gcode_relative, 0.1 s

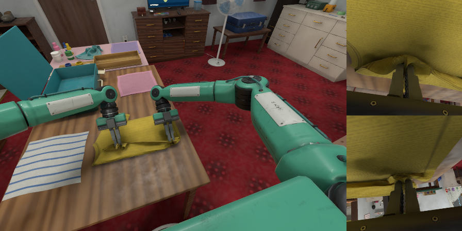R 503 -134 27, -81 1 -59, 0 -100 -1, 4. L 551 92 27, -57 1 -82, -1 -100 -1, 4. Base. Head -18 46. Camera 133 -25 571, 66 -21 -72, -31 -95 0

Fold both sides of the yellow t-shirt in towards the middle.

T1 G91 G1 X-1.3 Y-0.2 Z1.4 A0.0 B0.0 C0.0 S6.1
T2 G91 G1 X-1.3 Y-0.8 Z2.5 A0.0 B0.0 C0.0 S5.8
